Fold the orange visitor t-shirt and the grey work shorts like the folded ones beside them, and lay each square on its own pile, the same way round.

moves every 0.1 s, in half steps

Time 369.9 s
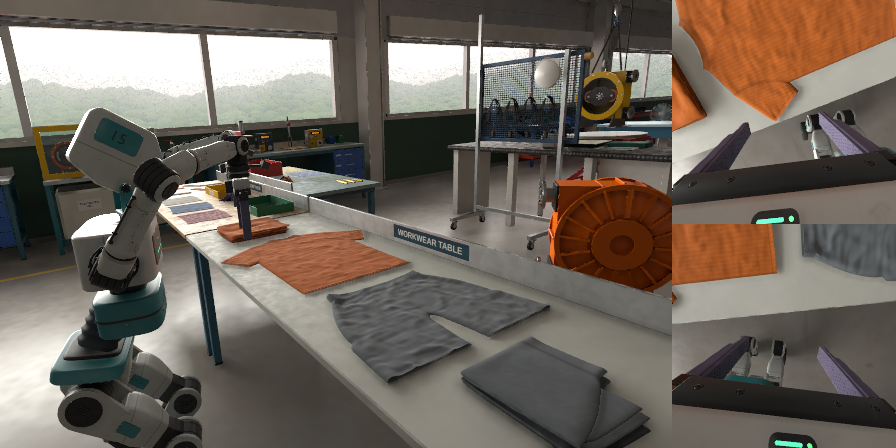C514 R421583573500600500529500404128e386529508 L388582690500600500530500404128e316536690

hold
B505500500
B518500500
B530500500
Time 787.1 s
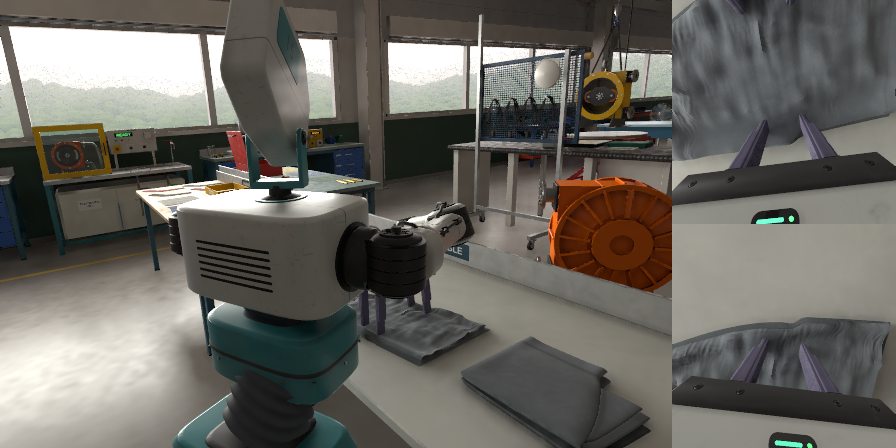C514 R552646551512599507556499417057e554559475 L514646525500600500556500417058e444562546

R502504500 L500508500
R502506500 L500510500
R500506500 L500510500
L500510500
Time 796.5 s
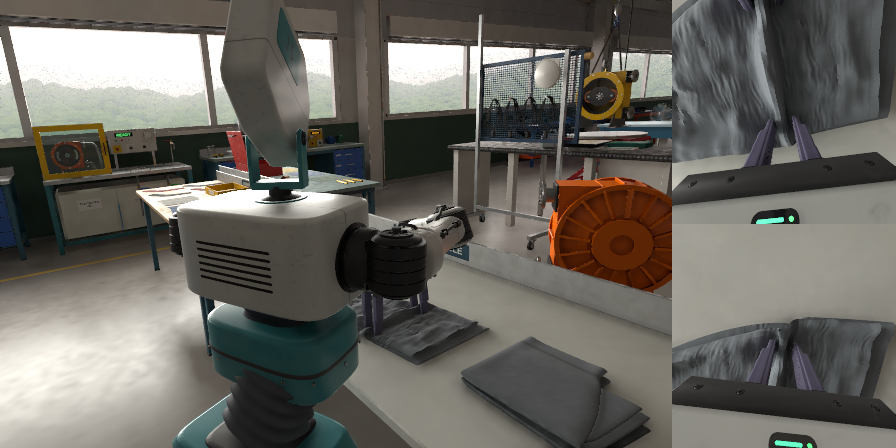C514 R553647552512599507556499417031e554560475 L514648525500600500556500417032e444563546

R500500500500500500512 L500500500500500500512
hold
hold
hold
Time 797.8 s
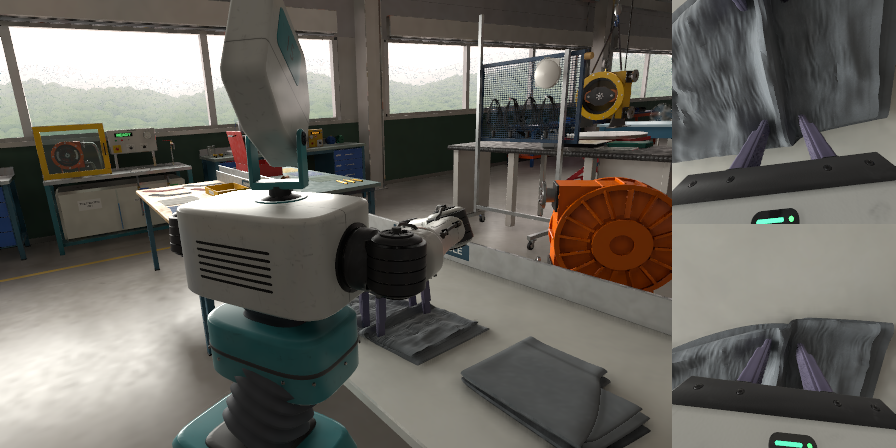C514 R553647552512599507556499417046e554560475 L514648525500600500556500417056e444563546

hold
hold
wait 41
R500500500500500500514 L500500500500500500514
R498498500
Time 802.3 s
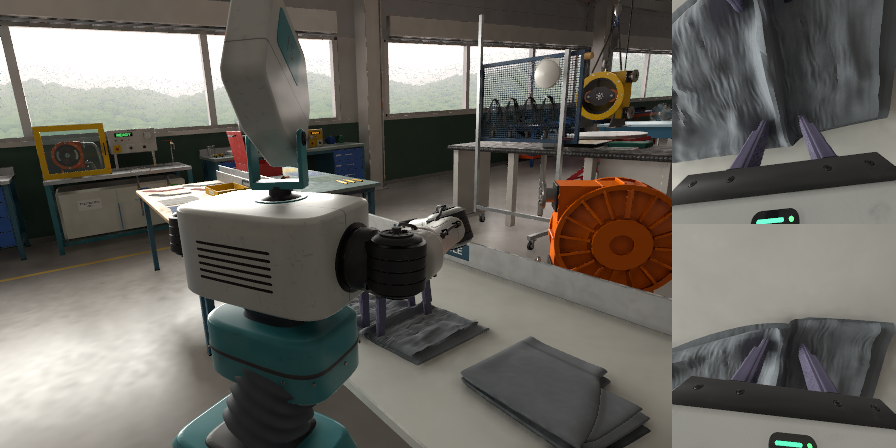C514 R553648552512599507556499417056e554560475 L514648525500600500556500417056e444563546

R498496500500500500529 L500498500500500500529
R499494498 L500496500
R497494497500500500534 L500494500500500500539
R495496497
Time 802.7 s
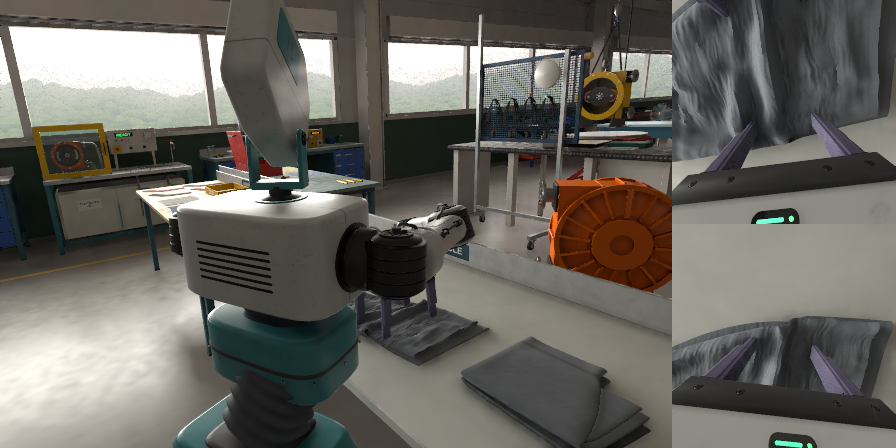C514 R552646551512599507556499417100e555559475 L514647525500600500556500417100e444563546

R495498497 L500498502
R496500499
hold
R498502500
hold
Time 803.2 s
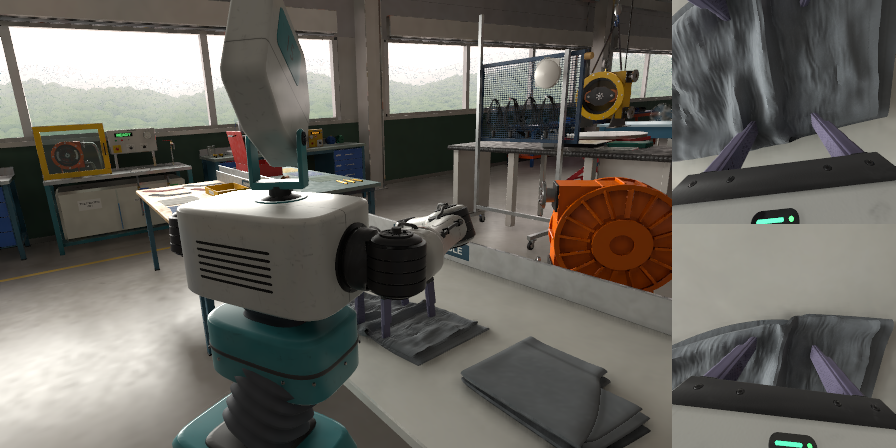C514 R551647551512599507556499417100e555559475 L514647525500600500556500417100e443563546

hold
hold
R500502500 L500504500
R500508500 L500510500
R502514500 L500514500
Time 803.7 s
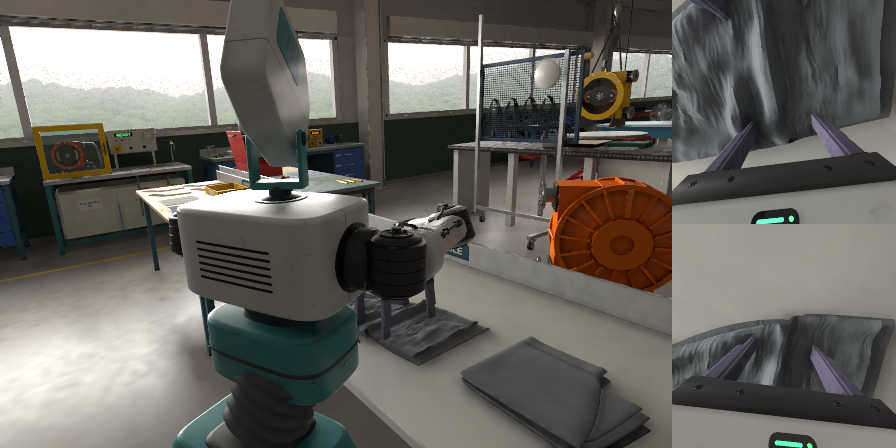C514 R552648551512599507556499417100e555560475 L514648525500600500556500417100e444563546

R501514502 L500514500
R502514500 L500514500
R502514500 L500518500
R502514500 L500518500
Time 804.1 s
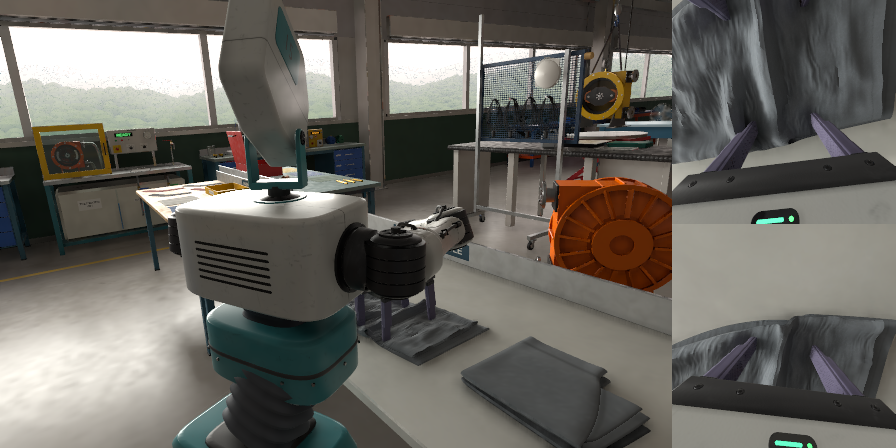C514 R552648551512599508556500417100e554561475 L514649525500600500556500417100e444564545

R502516500
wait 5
R502518500 L500516500
R502516500
hold
R502516500498500500494 L500516500498500500494
hold
L500518500
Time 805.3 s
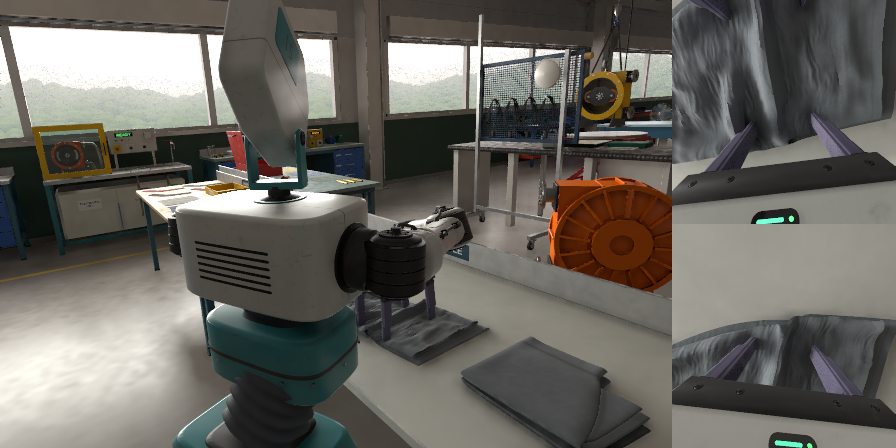C514 R552648551511599507556500417100e554561475 L514649525500600500556500417097e444564545

R502518500
hold
hold
R502518499498500500494 L498516500498500501494
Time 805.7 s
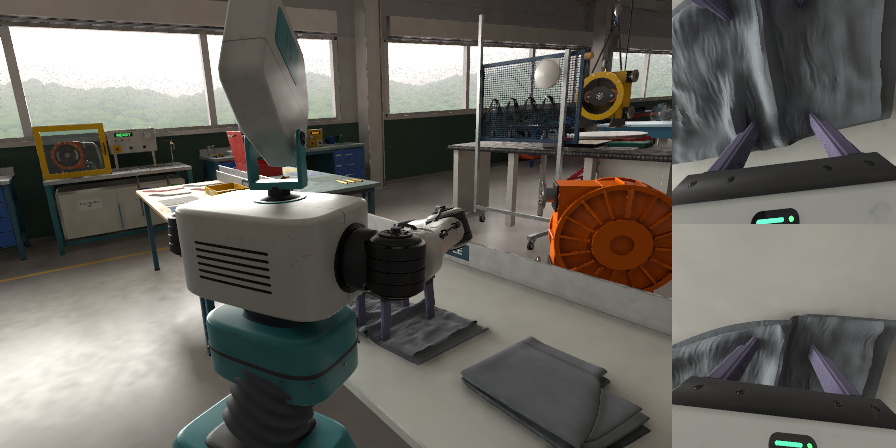C514 R552648551511599507556500417094e554561475 L514649525500600500556500417095e444564545

hold
L498518500
hold
R503518497498500500495 L498518500498500500495
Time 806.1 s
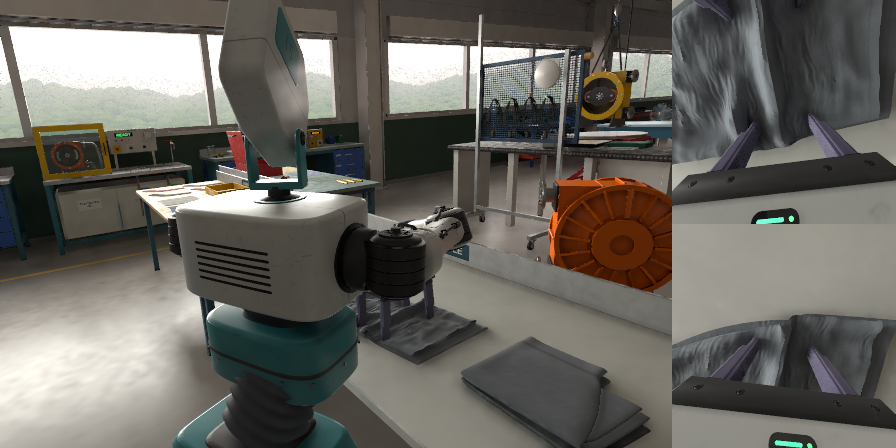C514 R551648552511599508557500417085e554561475 L514649525500600500556500417085e444564545

hold
hold
R503520497
R502520499498500500494 L498518500498500501494
hold
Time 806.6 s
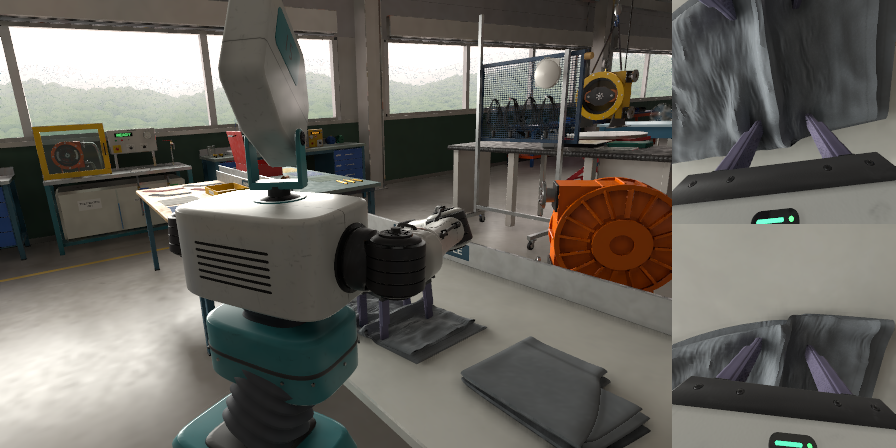C514 R552648552511599508557500418080e554561475 L514649525500600500556500417080e444564545

R503520497
hold
R503520497498500500494 L496518499498500501494
hold
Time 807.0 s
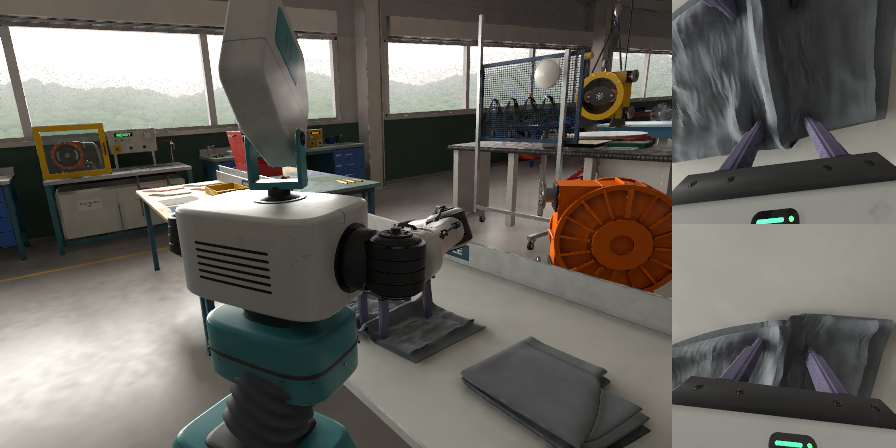C514 R552648552511599508557500418075e554561475 L514649525500600500556500417075e444564545

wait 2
R503518497498502500494 L499520498498500501494
hold
R502520499
L496518499
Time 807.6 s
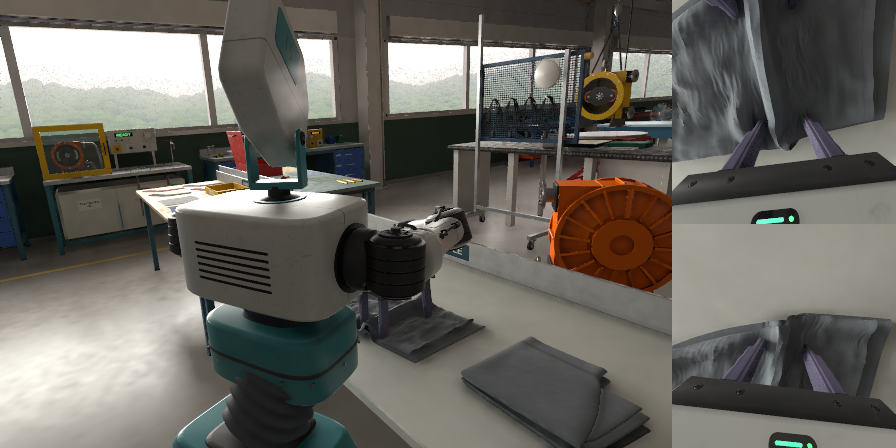C514 R552648552511599507556500417070e554561475 L514649525500600500556500417070e444564545

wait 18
L496520499
R503518497498500500494 L496520499498500501494
hold
R502520499498500500493 L496520499498500501493
hold
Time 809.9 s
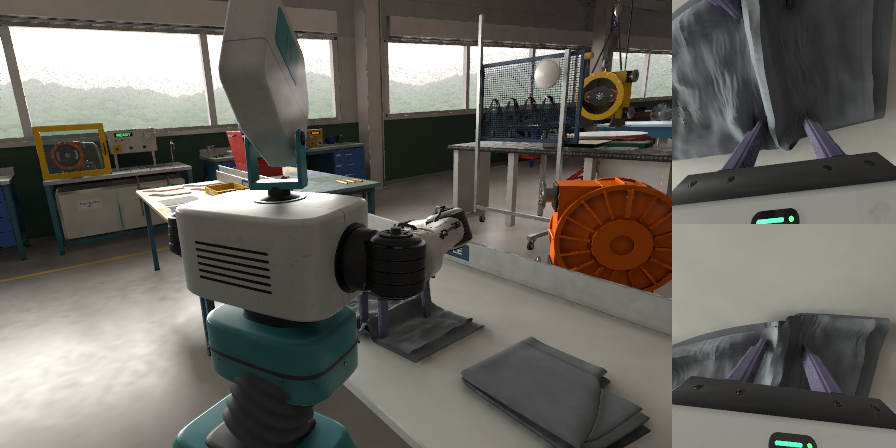C514 R552648552511599507556500417064e554561475 L514649525500600500556500417070e444564545

L496518499
hold
R503520497500500500494 L499520498498500501494
hold
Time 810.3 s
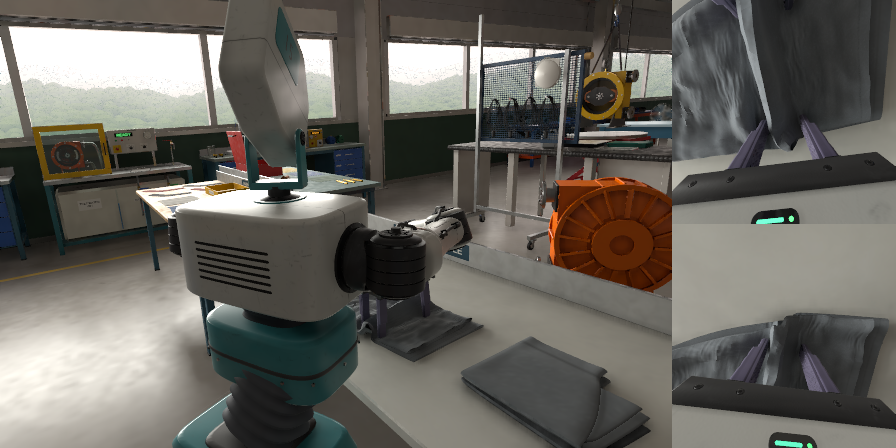C514 R552648552511599508556500417058e554561475 L514649525500600500556500417059e444564545

R503518497498500500492 L497518497498500501491
hold
R500520498498500500495 L496520499498500500495
hold
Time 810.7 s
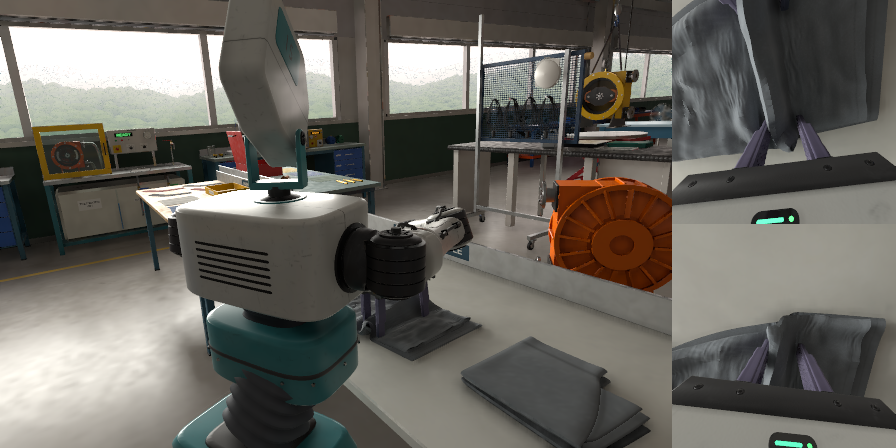C514 R552648552511599508556500417047e554561475 L515649525501600500556500417047e444564545

R500520498498500500497
hold
R503518497498500501495 L496518499498500501492
hold
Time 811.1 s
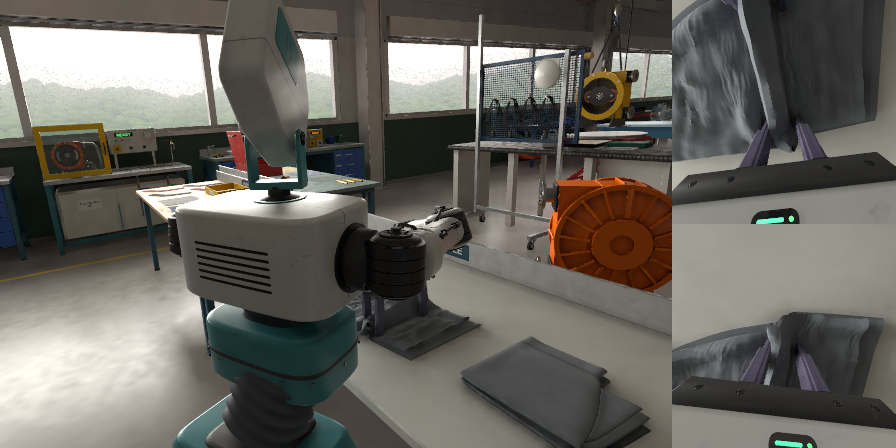C514 R552648552511599507557500418041e554561475 L515649525501600500556500417040e444564545

R503520497498500500491 L497520497498500501494
hold
R500518498500500500495 L496518499498500501492
hold
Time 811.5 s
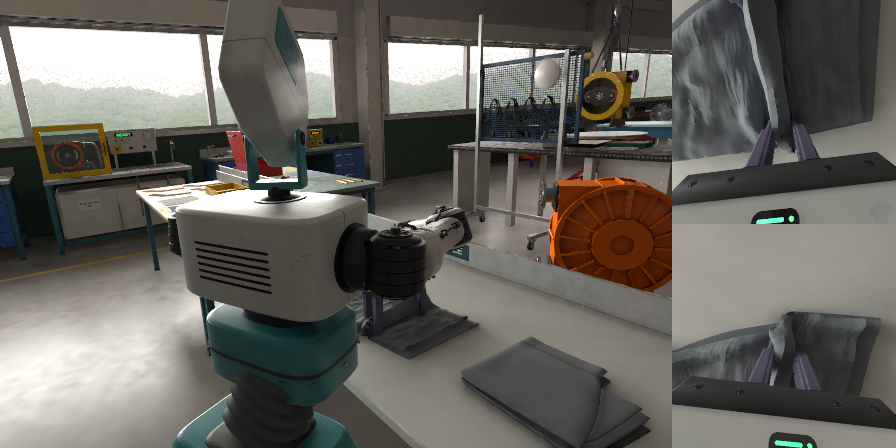C514 R552648552511599508557500417029e554561475 L515649525501600500556500417028e444564545

R503520497498500500492 L497520497498500501494
hold
R500518498498500500490 L497520497498500501490
R500518498498500500490 L497518497498500501490
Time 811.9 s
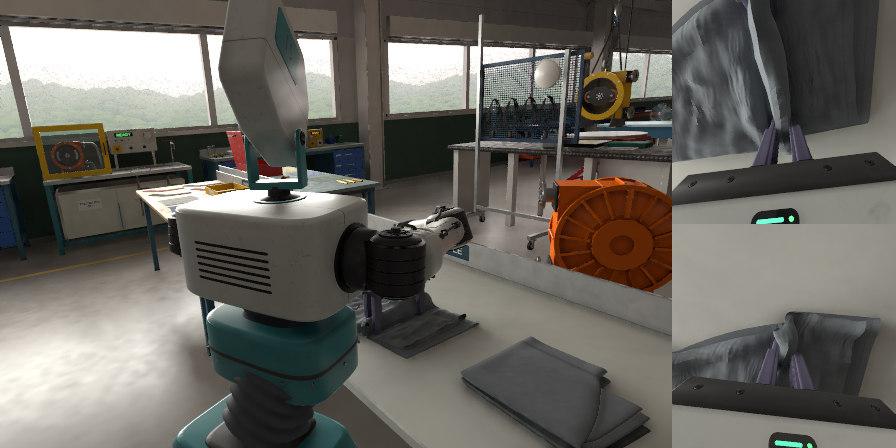C514 R552648552511599508557500418016e554561475 L515649525501600500556500417017e444565545

R503518497498500500492 L496520499500500502492
R503518497498500500492 L496520499500502502492
R505520495498502500495 L496518499497502503493
R503520495498502500495 L496518499497500503493
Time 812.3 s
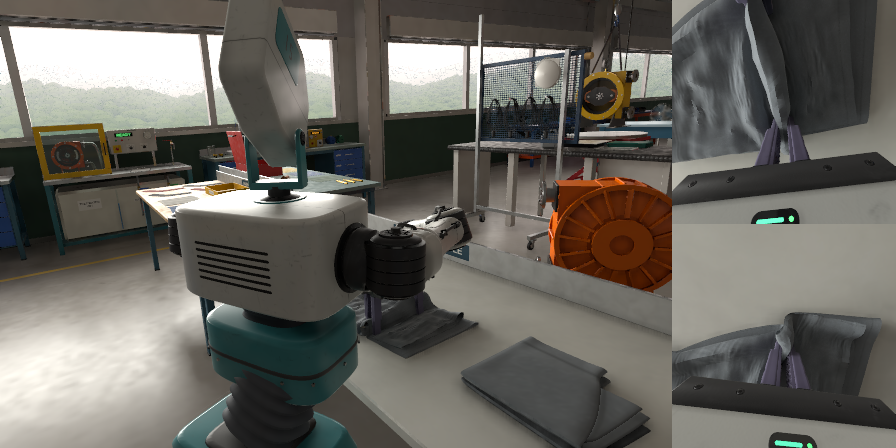C514 R551648552512599508556500417008e554561475 L515649525501600500556500417012e444565545

L496520499498500501494
R505518495
hold
hold
R505520495
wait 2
R505516495 L496516499
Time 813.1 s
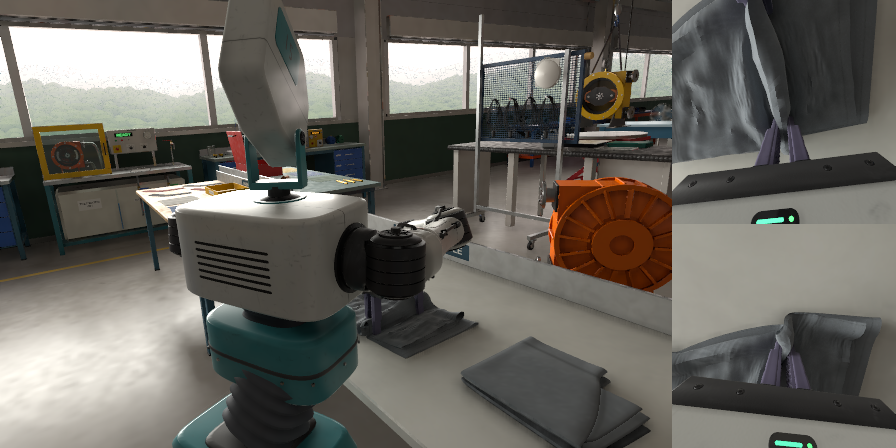C514 R551648552512599508556500417008e554561475 L515649525501600500556499417012e444565545

R505510495 L496510499
R505500495 L496500499
R505488495498500500500 L496488499
R505476497 L497476497500498502500
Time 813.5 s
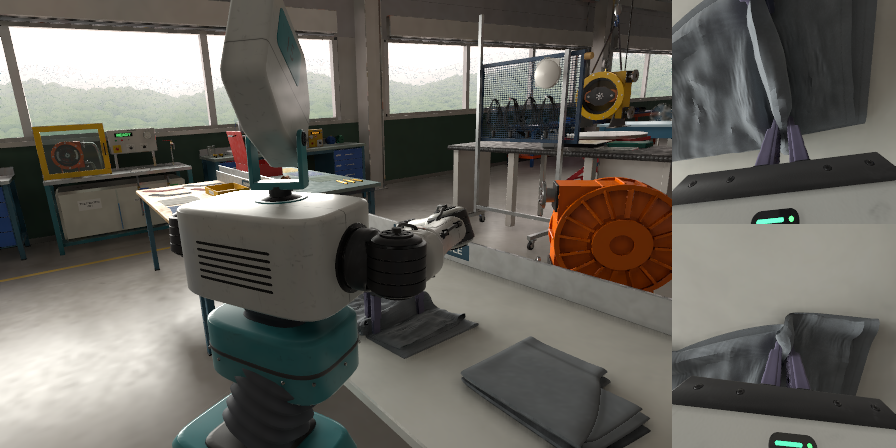C514 R552647551511599507556499417008e555560475 L514647525500600499556499417012e443564546

R502468499 L499468498
R502466500 L498468500
R502468500498500500500 L498468500
R502468500 L500468500
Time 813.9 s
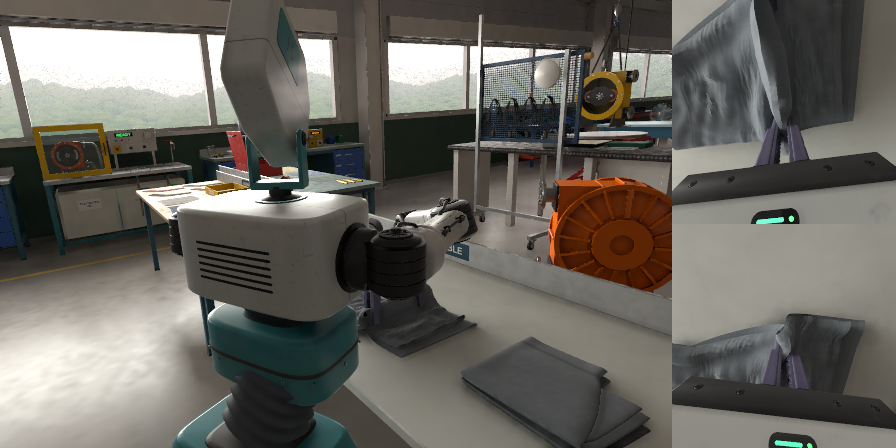C514 R552640551511599506556499417008e556556474 L514640525500600499557500418012e443561546

R502468500 L500468498
R502470500 L500470500
R502474500 L498474500e502478500
R502480500 L498480500e504484499
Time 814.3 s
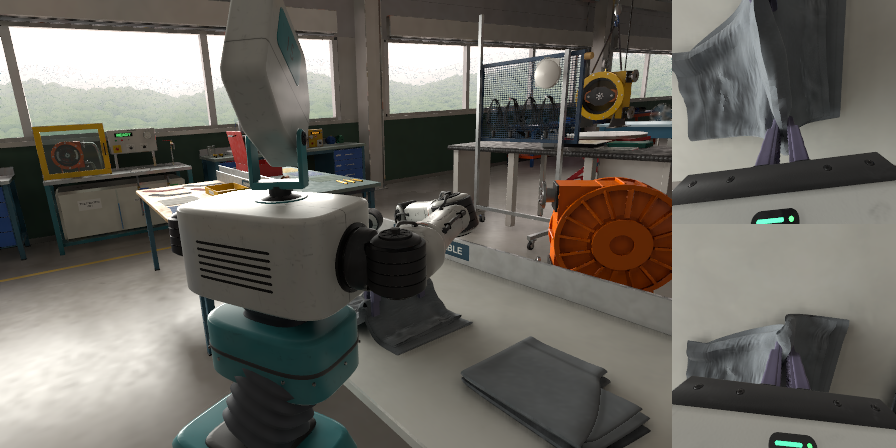C514 R552634551512599506556498417008e556552474 L514634525500600500557500418012e443557546

R502488500 L500488498500500502500e500492500
R502494500
L500500500
R502498500
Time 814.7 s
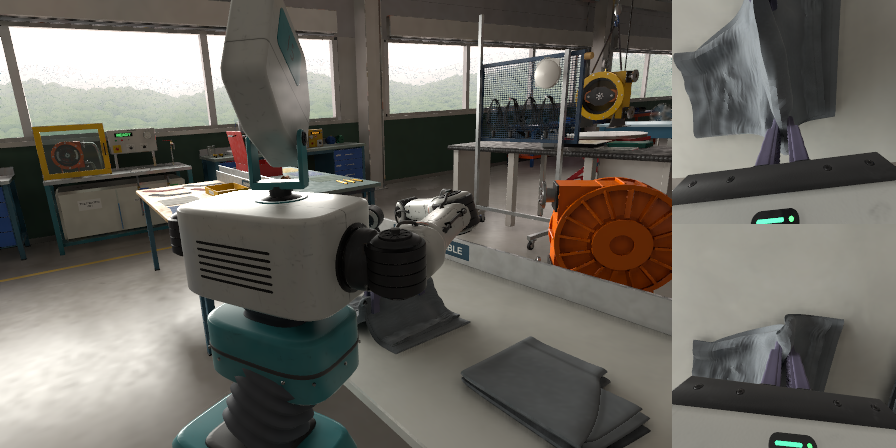C514 R552632551512599506556498417008e557551474 L514632525499600499557500418012e443556546

hold
hold
hold
R502496500 L498496500
R500488500 L498488500
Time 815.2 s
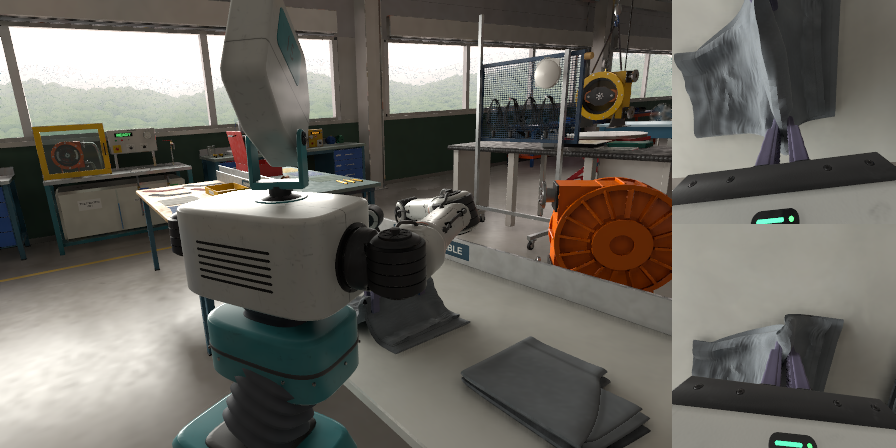C514 R552632551512599506556498417008e557551474 L514632525499600499557500418012e443555546

R500478500 L498478500
R502468500 L500470498
R502458500500500502500 L500460498
R500450502 L498450500
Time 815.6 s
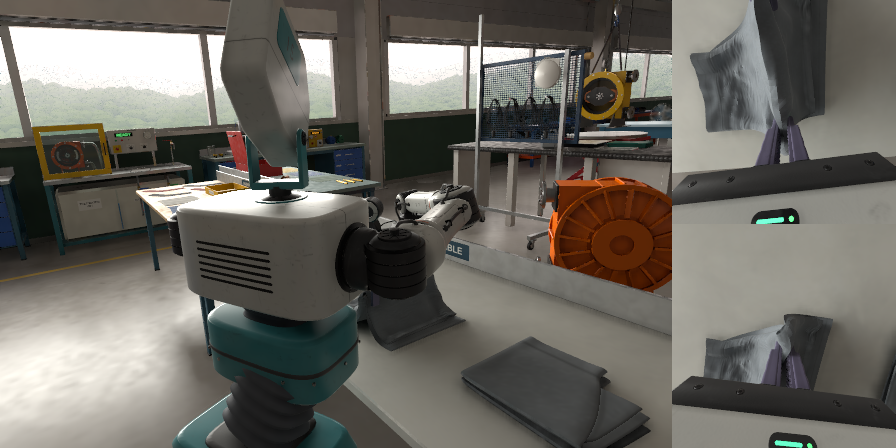C514 R552625551511599506556499417008e557548473 L514625525499600499557500418012e443553546

R500444500 L498444500
R500440500 L498444500500500500500
R502440500 L500442498
R502440500500500502500 L499442498e499468498
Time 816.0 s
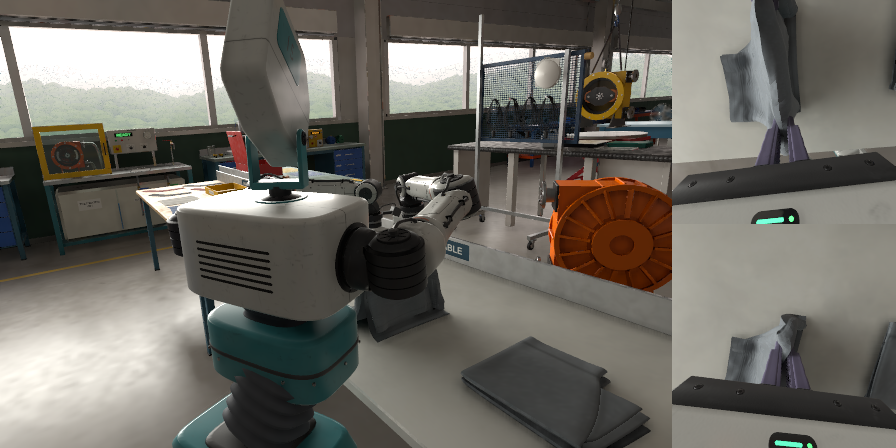C514 R552613551511599506556499417008e557542473 L514613525499600500557500418012e442547546

R500440502 L498440500500502500500e497464497
R500440502 L498442500
R500440500 L499442498500500500500
R502438500500500502500 L500442498
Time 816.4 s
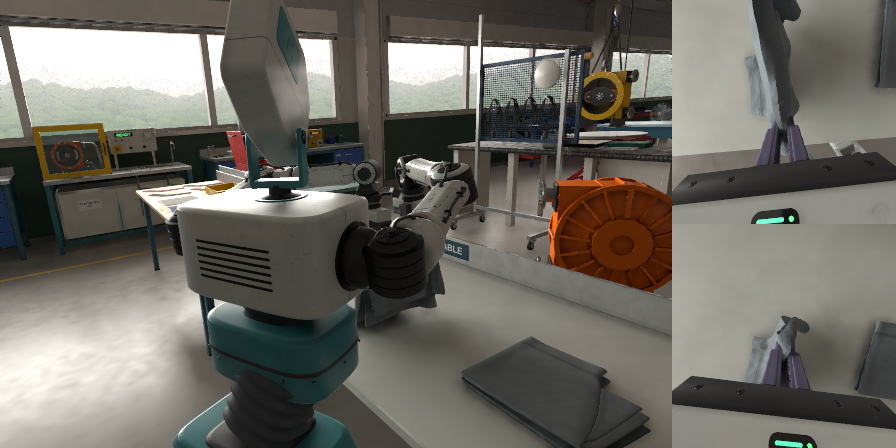C514 R552600551510599505556499417008e555536472 L514600525500600500556500417012e442540545

R502440500 L500442500
R502442500 L498442500
R500442500 L499442498
R500444500500500502500 L499446498
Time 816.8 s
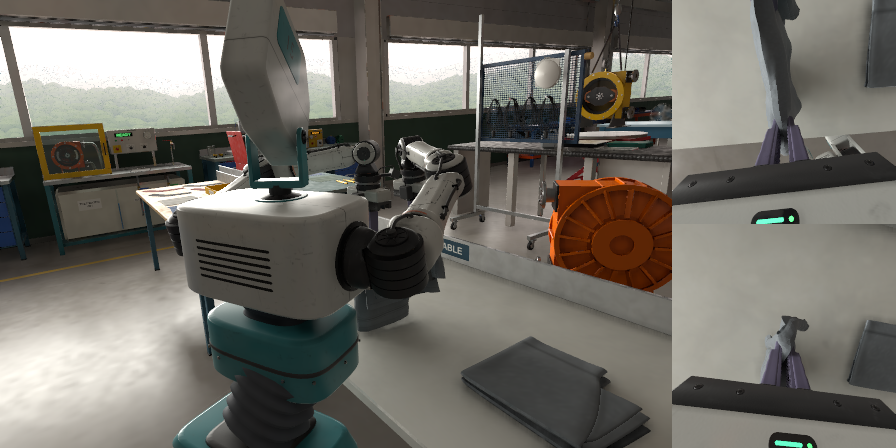C514 R552588551508600505556499417008e552531473 L514587525500600500556500417012e443534544

R502452500 L500454500
R501464502 L498466500500500500500e500476492
R501476502 L498476500
R502482500 L499486498
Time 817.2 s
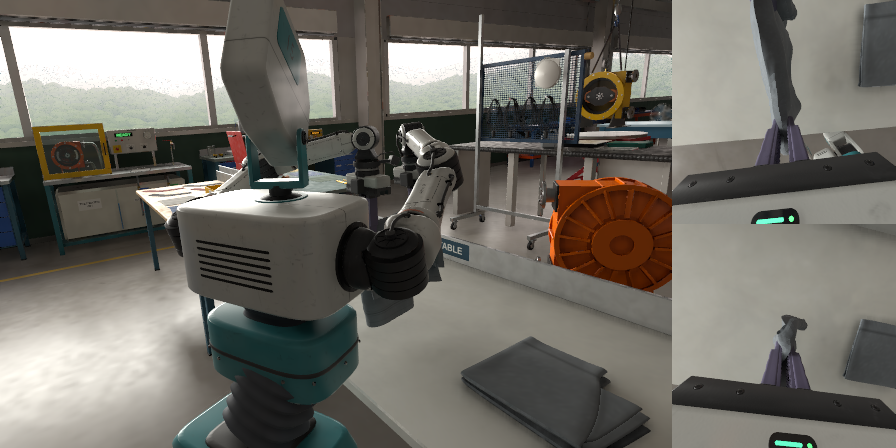C514 R552580551507600505557500418008e548528474 L514579525500600500556500417012e443530542

L500492498500500500500
hold
hold
hold
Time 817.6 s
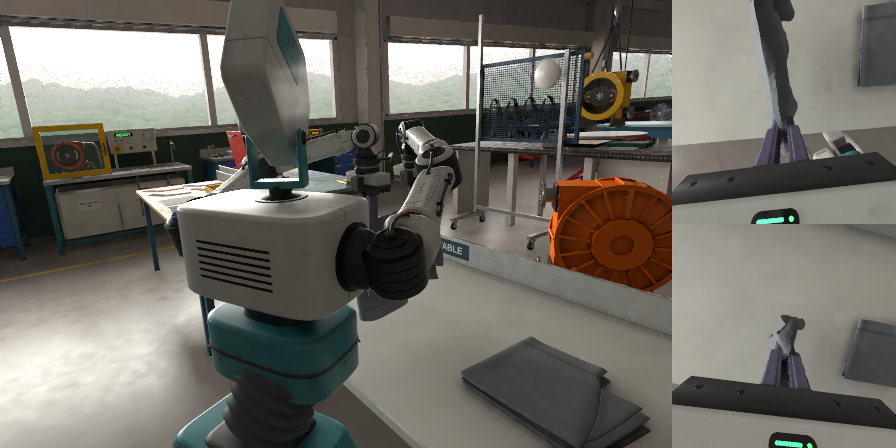C514 R552579551507600505557500418008e547528474 L514578525500600500556500417012e443529542

hold
hold
hold
L498502500
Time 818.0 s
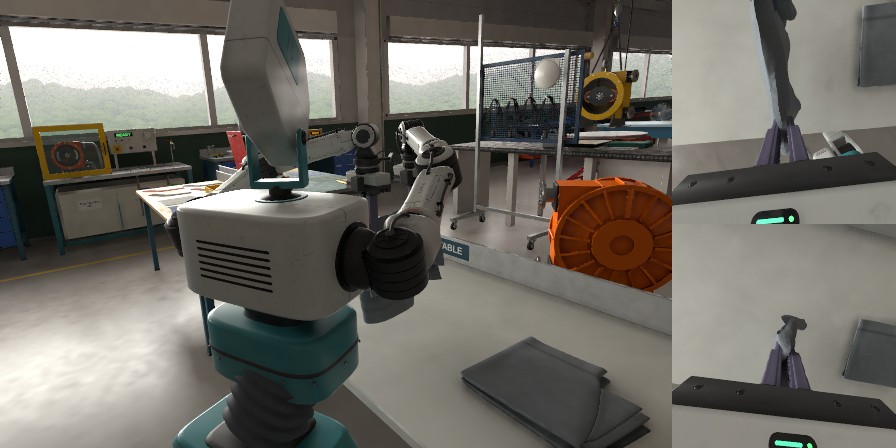C514 R552579551507600505557500418008e547528474 L514578525500600500556500417012e443529542

hold
hold
hold
hold
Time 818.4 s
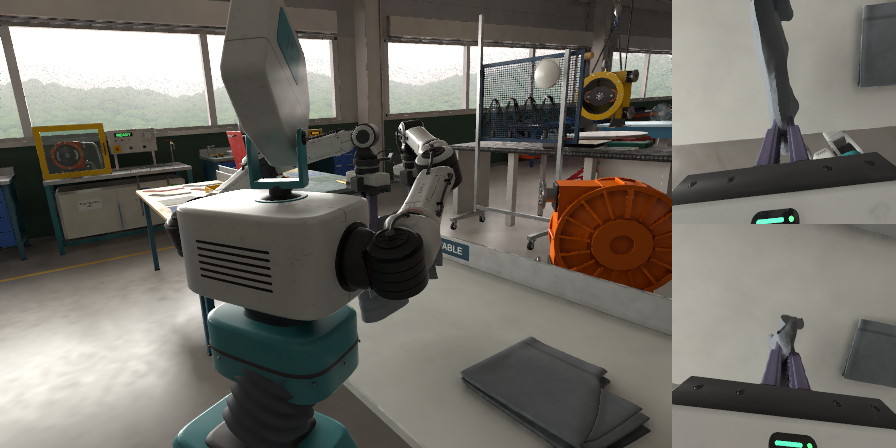C514 R552579551507600505557500418008e547528474 L514578525500600500556500417012e443529542

hold
hold
hold
hold
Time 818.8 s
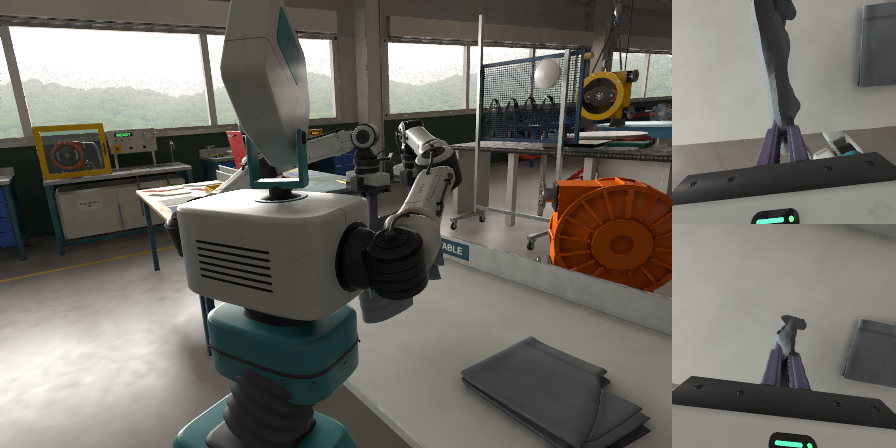C514 R552579551507600505557500418008e547528474 L514578525500600500556500417012e443529542

hold
hold
hold
hold
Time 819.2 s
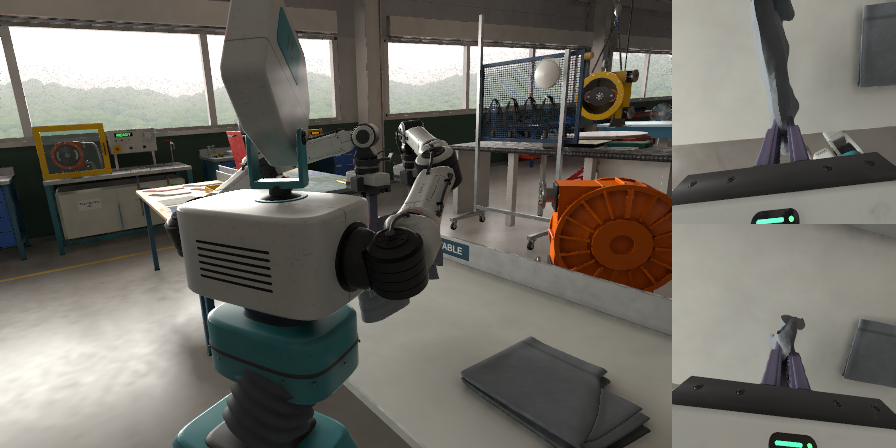C514 R552579551507600505557500418008e547528474 L514578525500600500556500417012e443529542

hold
hold
hold
hold
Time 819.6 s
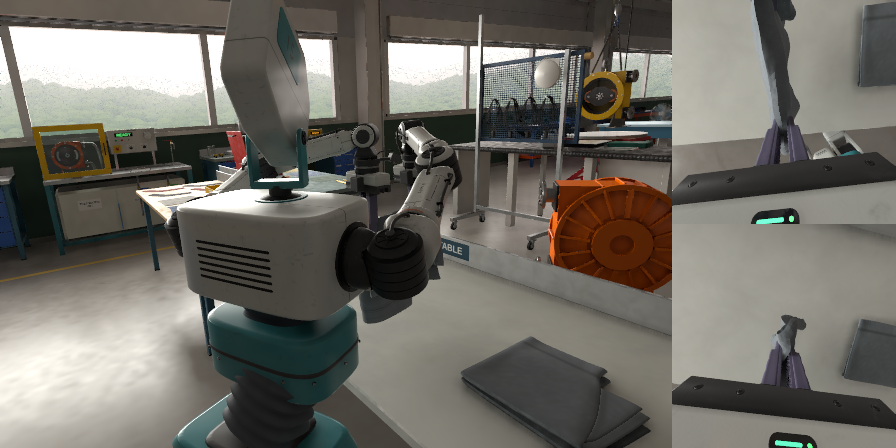C514 R552579551507600505557500418008e547528474 L514578525500600500556500417012e443529542

hold
hold
hold
hold
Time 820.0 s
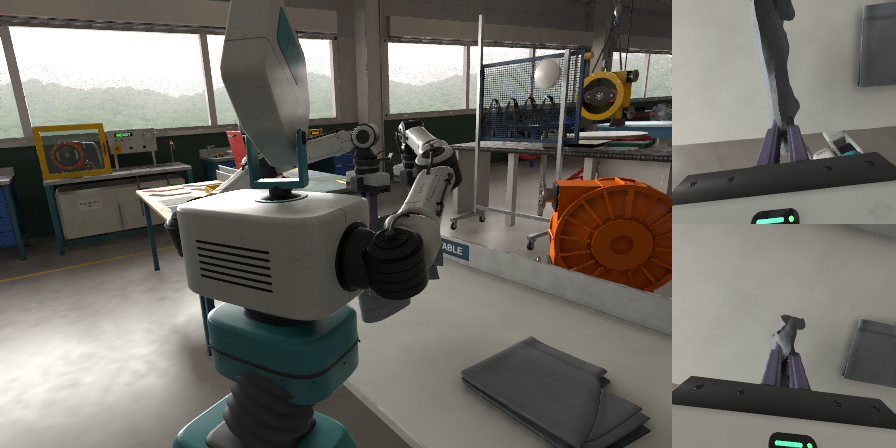C514 R552579551507600505557500418008e547528474 L514578525500600500556500417012e443529542

hold
hold
hold
hold
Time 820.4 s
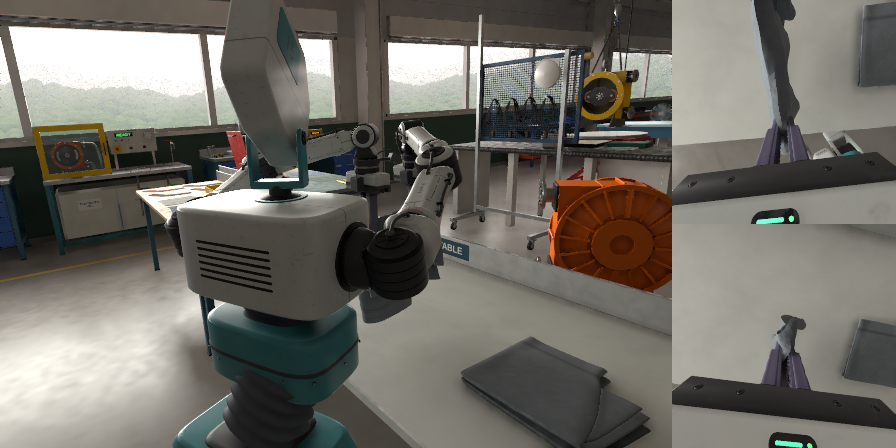C514 R552579551507600505557500418008e547528474 L514578525500600500556500417012e443529542

hold
hold
hold
hold
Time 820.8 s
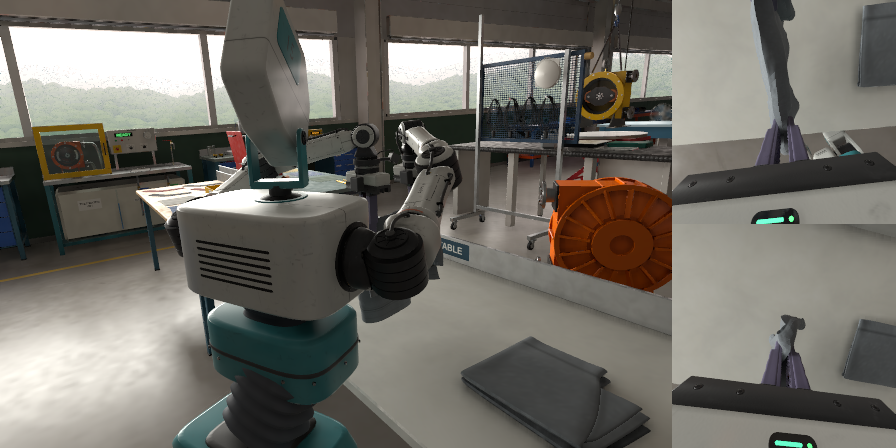C514 R552579551507600505557500418008e547528474 L514578525500600500556500417012e443529542

hold
hold
hold
hold
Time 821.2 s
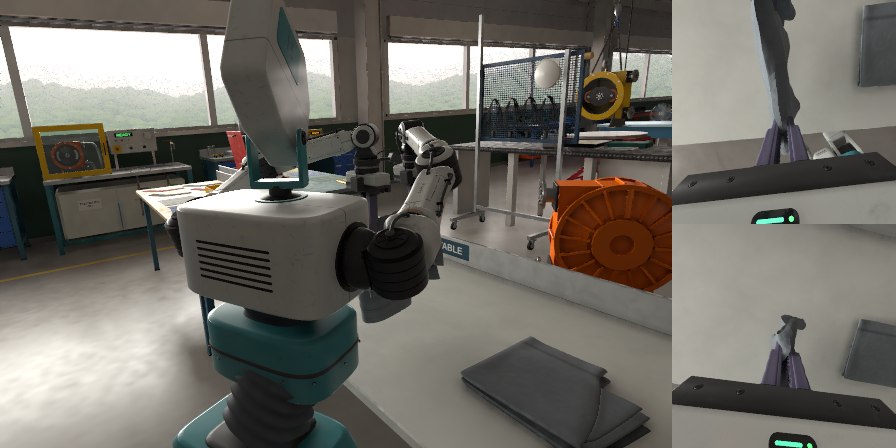C514 R552579551507600505557500418008e547528474 L514578525500600500556500417012e443529542

hold
hold
hold
hold
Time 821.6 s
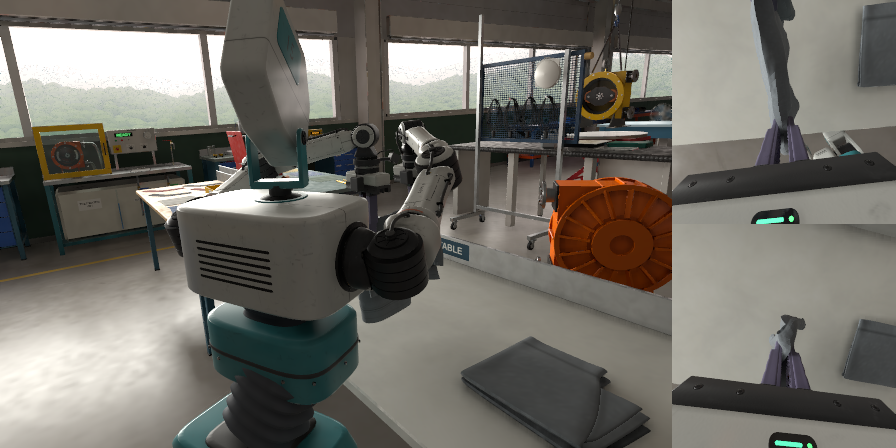C514 R552579551507600505557500418008e547528474 L514578525500600500556500417012e443529542

hold
hold
B500500499
B500500494
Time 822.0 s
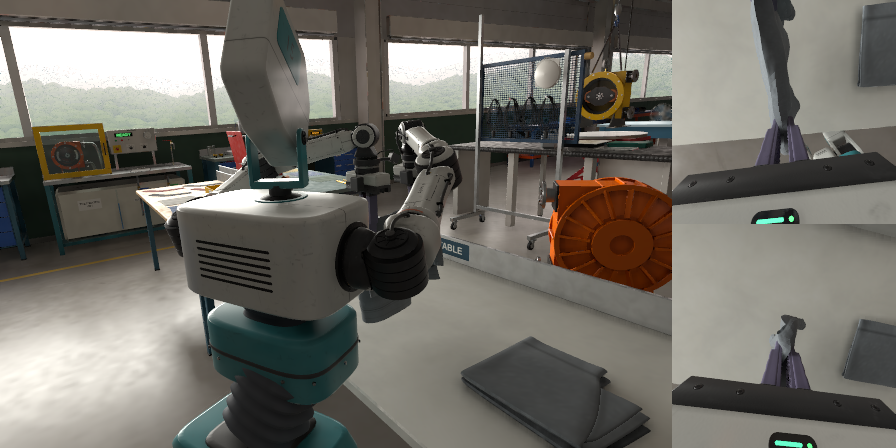C514 R552579551508600505557500418008e547528474 L514578525500600500556500417012e443529542

B500500484
B500500473
R504500499500502500500 B500500463
L503500497 B500500454
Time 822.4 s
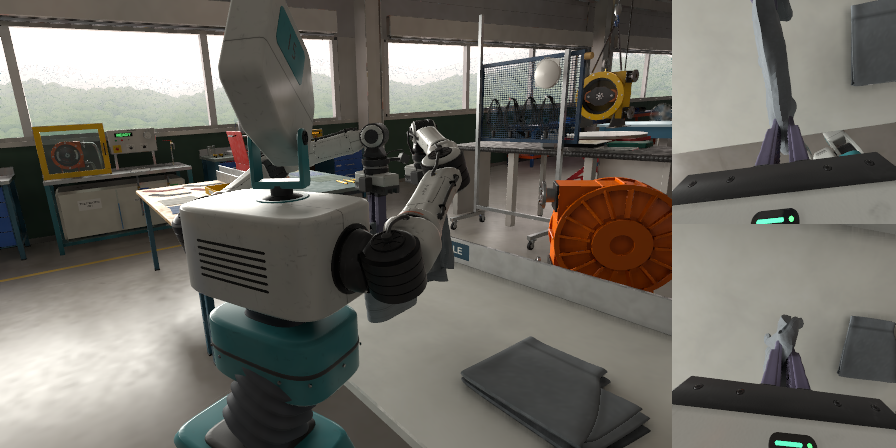C514 R561579543508600504550500413008e550528467 L521578520500600500550500413012e451529543

B500500445
R504500499 B500500438
B500500432
R502498499 B500500427
